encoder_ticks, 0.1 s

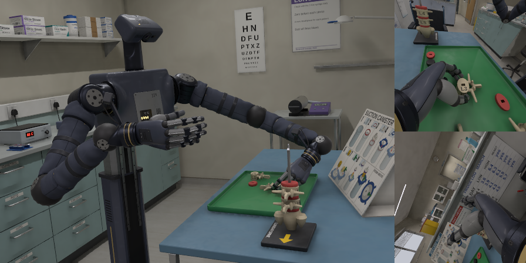R joints 16 41 2 115 -105 33 -101, 578 -237 353, 36 92 17, 93 -35 -9, 96, tips 15 -12 123, 21 106 124, 4 106 125, -13 107 122, -28 104 102. L joints 57 39 -66 49 124 -92 -51, 501 250 28, -65 -28 -71, -40 92 0, 48, tips 15 -15 125, 24 -78 126, 6 -78 126, -10 -40 66, -22 -40 59. Torso joints 742. Camera 1306 -936 492, -70 69 -17, 71 70 -7
2226,2509,2075,3357,854,2425,898,96,15,-12,123,21,106,124,4,106,125,-13,107,122,-28,104,102,2696,2497,1293,2604,3453,1006,1469,48,15,-15,125,24,-78,126,6,-78,126,-10,-40,66,-22,-40,59,742

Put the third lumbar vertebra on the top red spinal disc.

2226,2509,2075,3357,854,2425,898,96,15,-12,123,21,106,124,4,106,125,-13,107,122,-28,104,102,2694,2495,1293,2600,3451,1006,1465,27,15,-26,125,24,-70,126,6,-71,125,-10,-40,66,-22,-40,59,742
